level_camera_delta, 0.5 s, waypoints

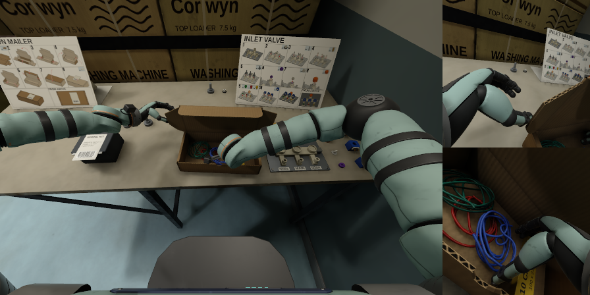R 28 520 352, 0 100 3, 4 -3 100, 80, tips 13 -7 104, 18 85 105, 3 85 106. L -181 406 453, 86 50 4, 5 1 -100, 40, tips 12 -14 105, 18 -66 106, 3 -67 105. Base. Head 0 49. Camera 1414, 0 80 60, 100 0 0

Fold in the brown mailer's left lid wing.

R501509500497500500499t501503501i500500500m501502501 L539501465500500500504t501503500i500500500 B500500500
